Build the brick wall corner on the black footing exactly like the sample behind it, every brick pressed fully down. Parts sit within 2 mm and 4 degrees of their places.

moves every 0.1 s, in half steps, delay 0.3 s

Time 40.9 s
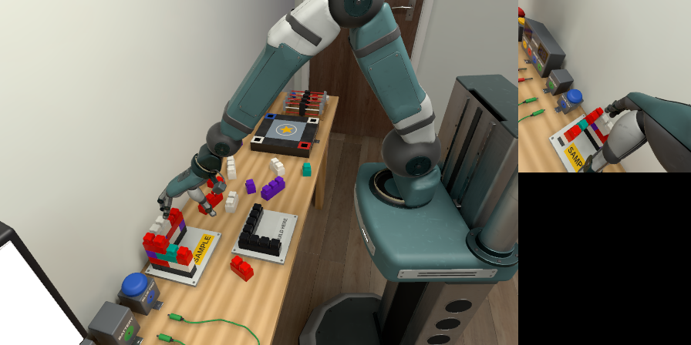C540 R447651396500600501400500503096t515488623i521606624m504606625e535533396

hold
B500500502
B500500508
B500500516
B500500525
R500500498 B500500532
B500500540
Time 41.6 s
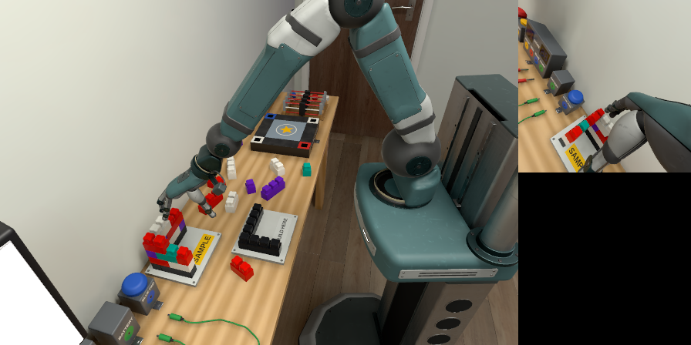C540 R447651393500600501400500501096t515488623i521606624m504606625e535533395

B500500547
B500500554
B500500559
B500500564
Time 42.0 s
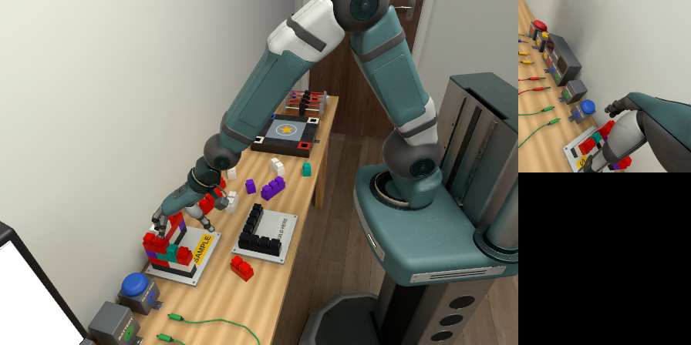C540 R448651379500600501400500491096t515488623i521606624m504606625e535533391

R500500498 B500500570
B500500575
B500500578
B500500580
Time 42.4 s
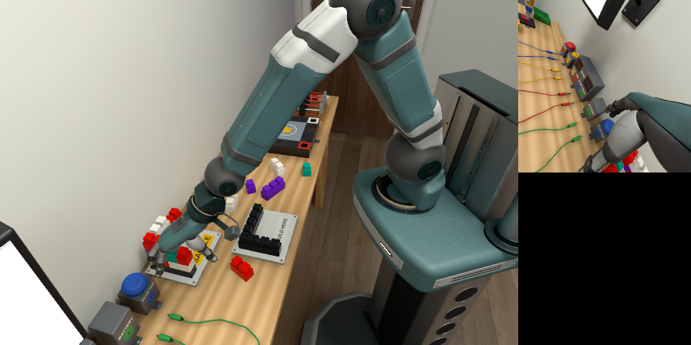C540 R454651351500600501404500471096t515488623i521606624m504606625e537533379

B500500582
B500500585
B500500585
B500500585
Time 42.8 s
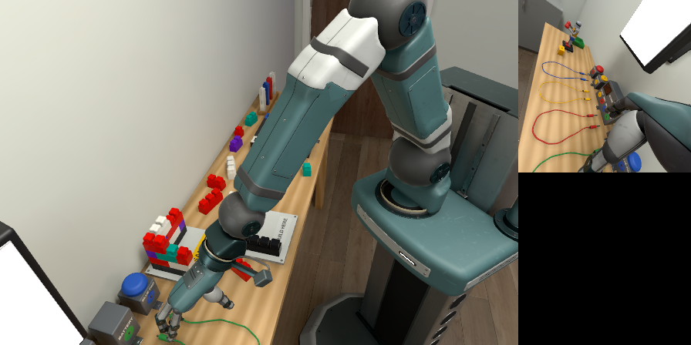C540 R468651320500600501414500449096t515488623i521606624m504606625e542533367

B500500584
B500500582
B500500579
B500500576
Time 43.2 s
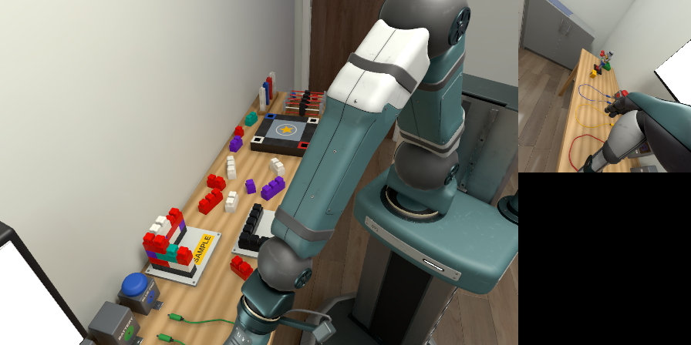C540 R487651295500600501427500431096t515488623i521606624m504606625e548533359

B500500572
B500500567
B500500561
B500500556
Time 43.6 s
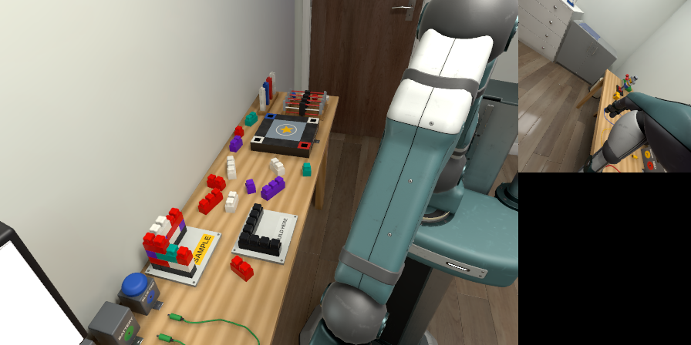C540 R516651273500600500447500415096t515488623i521606624m504606625e560533349

B500500549
B500500543
R500500502 B500500535
B500500528
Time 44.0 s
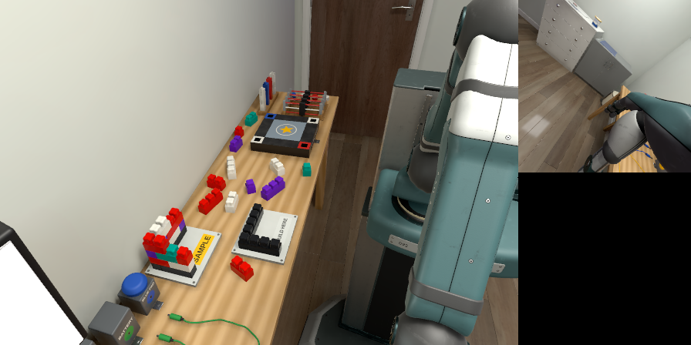C540 R538651262499600500462500407096t515488623i521606624m504606625e568533345

R498500500 B500500519
B500500512
R498500500 B499500504
B493500500
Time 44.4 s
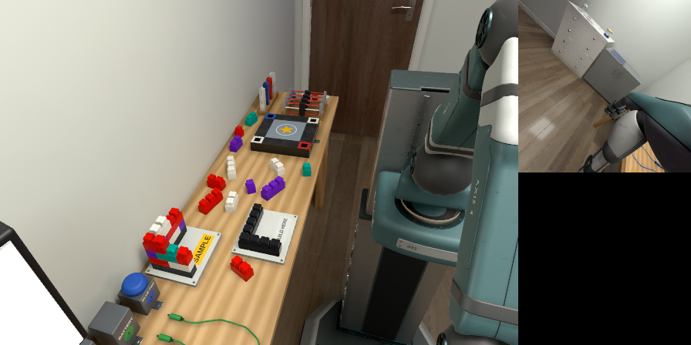C540 R549651259499600500470500405096t515488623i521606624m504606625e572533344

B484500499
B474500500
B464500500
B455500500
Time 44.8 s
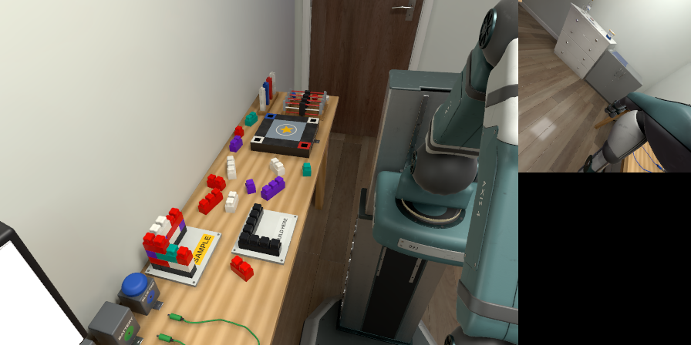C540 R550652260499600501471500404096t515488623i521606624m504606625e573533344

B448500500
B442500500
B436500500
B432500500
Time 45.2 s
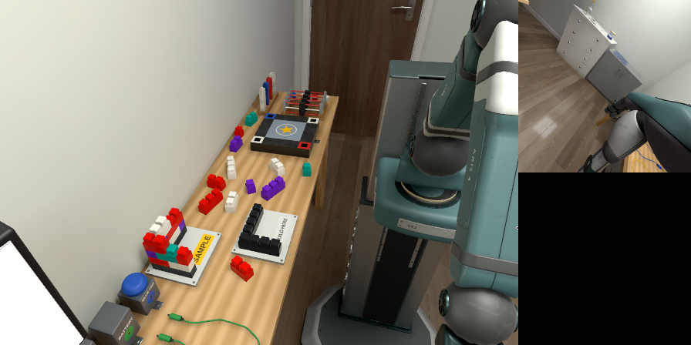C540 R556651279499600500471500404096t515488623i521606624m504606625e579533363

B431500500
B431500500
B432500500
B435500500
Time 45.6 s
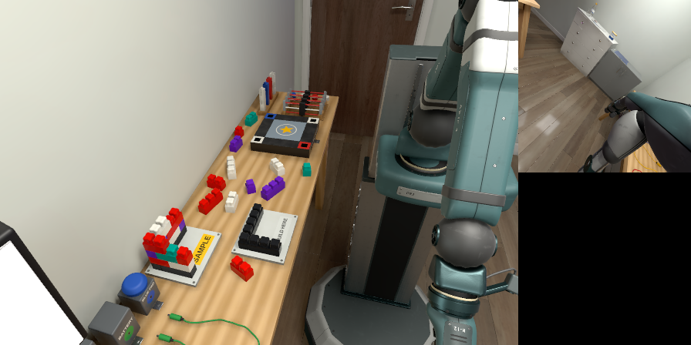C540 R563651302499600500471500404096t515488623i521606624m504606625e584533383

B439500500
B445500500
B451500500
B459500500
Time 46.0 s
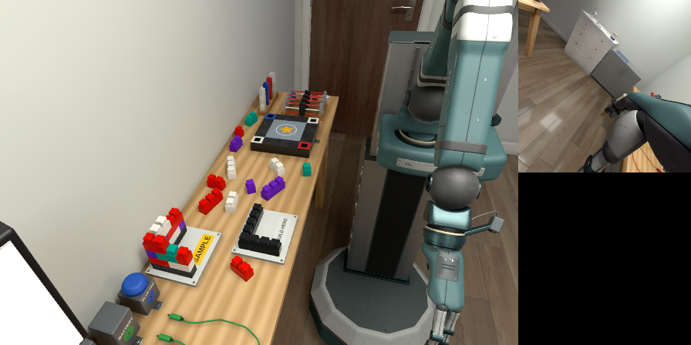C540 R571651330499600500471500404096t515488623i521606624m504606625e593533411

B468500500
B478500500
B489500500
B497500497
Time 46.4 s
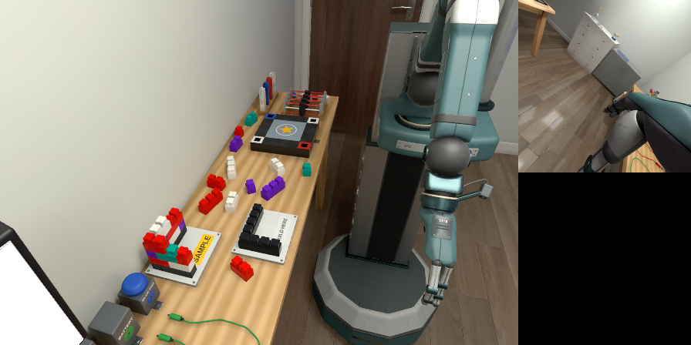C540 R577651349499600500471500404096t515488623i521606624m504606625e599533432

B500500490
B500500480
B500500470
R498498502 B500500460
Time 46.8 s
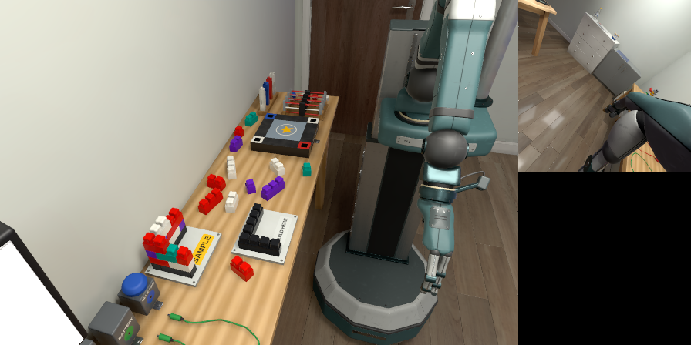C540 R576651353499600500470500405096t515488623i521606624m504606625e600533438

B500500451
R498500500 B500500442
B500500435
B500500430
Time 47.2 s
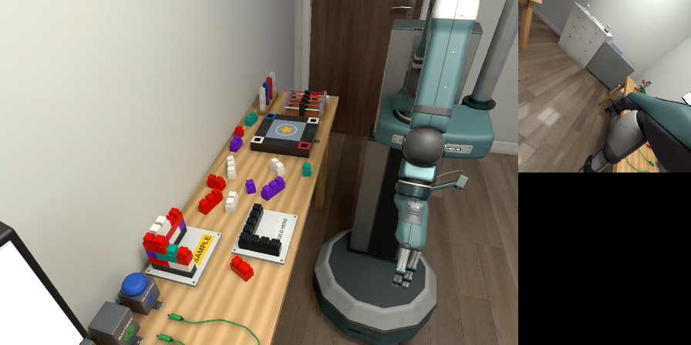C540 R561651359499600500460500408096t515488623i521606624m504606625e594533440

B500500425
B500500421
R498500502 B500500419
B500500419
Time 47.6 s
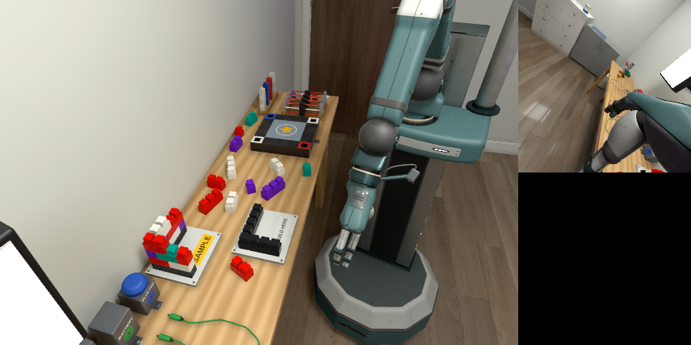C540 R536651373499600501442500419096t515488623i521606624m504606625e585533446

B500500419
B500500421
B500500424
B500500429
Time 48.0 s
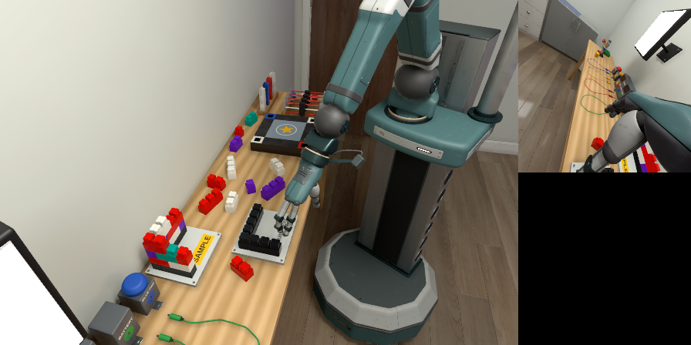C540 R510651395499600501424500435096t515488623i521606624m504606625e575533454

B500500435
R500500500 B500500442
B500500450
B500500459
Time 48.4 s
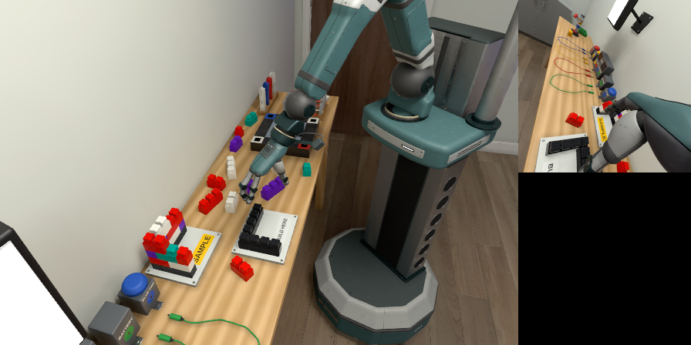C540 R494651417500600501413500451096t515488623i521606624m504606625e570533462

R500500500 B500500468
B500500479
R502500498 B500500489
hold
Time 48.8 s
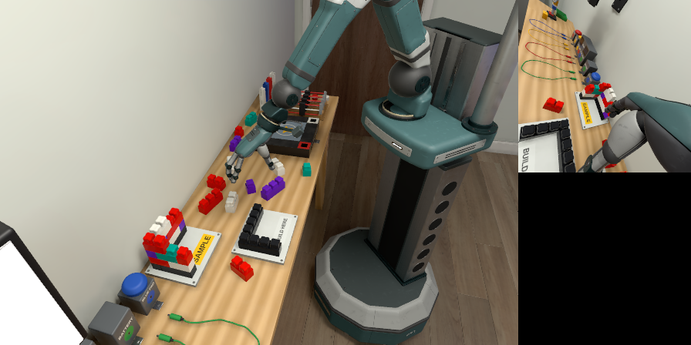C540 R486651435500600501407500463096t515488623i521606624m504606625e566533469

hold
R498502498t500501500i500499500m500499500 B500500500
R484510482504496494500t500512501i500488501m500488500
R467522461508490488500t500511501i500487501
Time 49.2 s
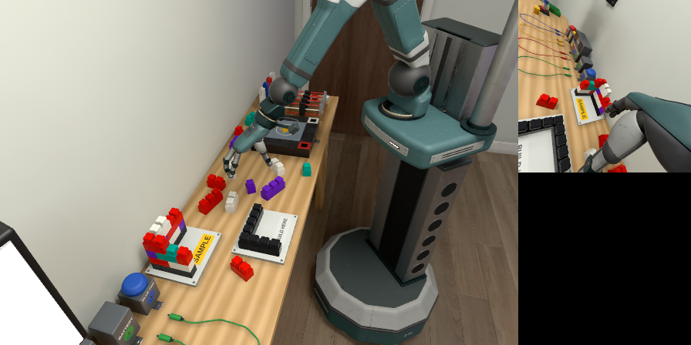C540 R484651439500600501406500466096t515488623i521606624m504606625e566533471

R453538435512486482500t500515501i500487501m500488500
R445548417514482476500t500512500i500489500m500488500
R448558405516478474500t500505500i500497500m500498500
R460564401518476472500t501518500i500488500m500493500
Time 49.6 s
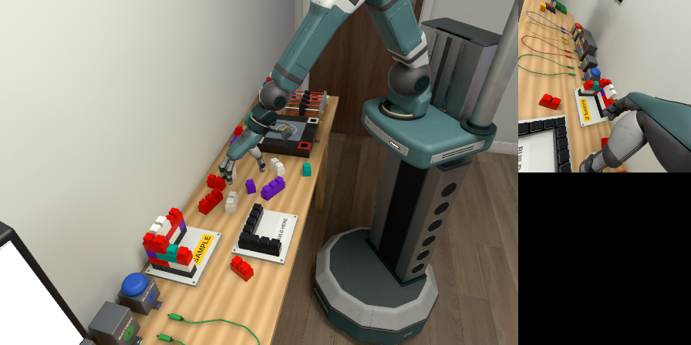C540 R478656431508600506409510460079t515500624i521593625m504595625e557539466

R474570398518476472500t500504500i500499500m500499500
R488574400520474472500t501518498i500489499m500493499
R504576404519474470500t499495500i500502500m500497500
R519572414520476472500i500502500
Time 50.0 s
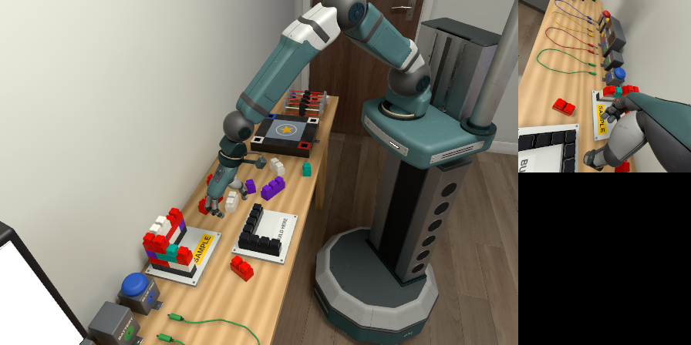C540 R470669411527594522421534449056t516514625i521582626m504587625e541559452

R527558434516480478500
R525540458512484484500
R514520480
hold
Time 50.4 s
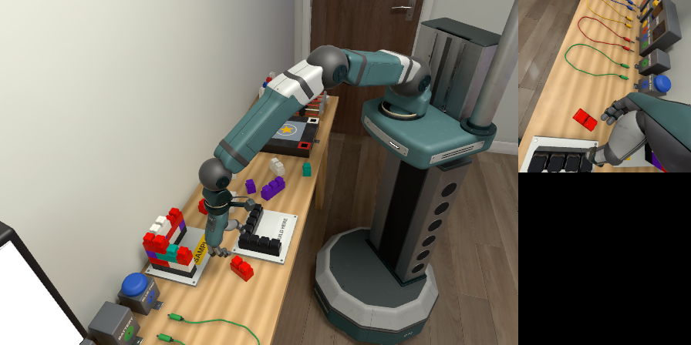C540 R474684394540582540441557443059t515511625i521584626m504584625e534586438

hold
R500498500500500500500
hold
hold
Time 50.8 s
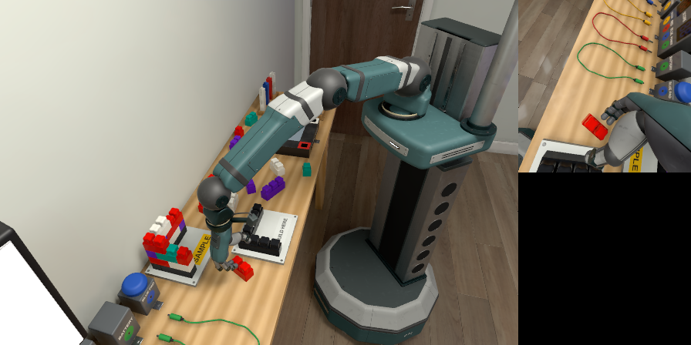C540 R476686392541580544445560442060t515510625i521584626m504584625e534592435

R494524502
R490548504
R492562502
R494560500
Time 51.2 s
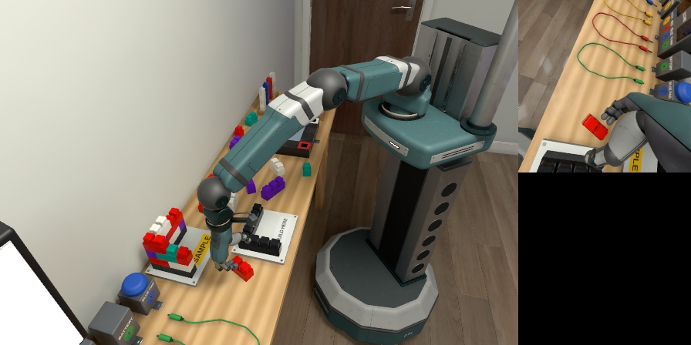C540 R475688392541580544445560442060t515510625i521584626m504584625e533594435

R498546502
R500530502
R500520500
R500516500
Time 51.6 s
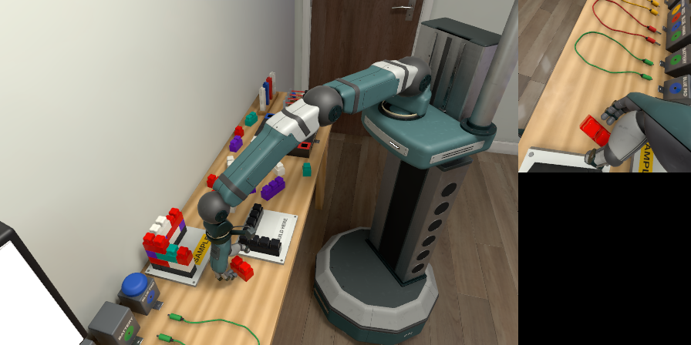C540 R474699392542579544445561442060t515510625i521584626m504584625e532603435

R500510500
hold
hold
R502502502500500500500t501504500i500495500m500495500
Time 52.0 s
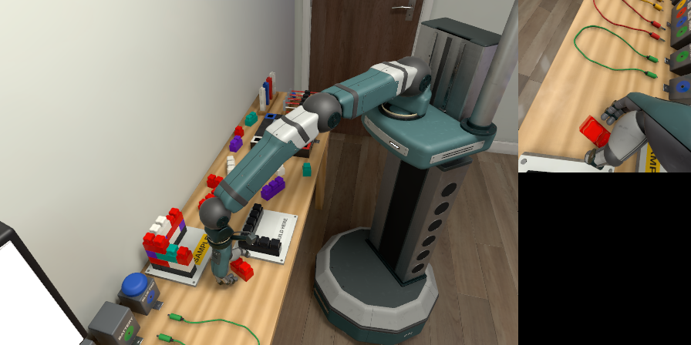C540 R474703392541580544445560442059t515510625i521583626m504584625e532607435

R500500500
R500500500i500495500m500495500
Rt500504500i500495500m500495500
Rt500504500i500495500m500495500
Rt500504500i500495500m500495500
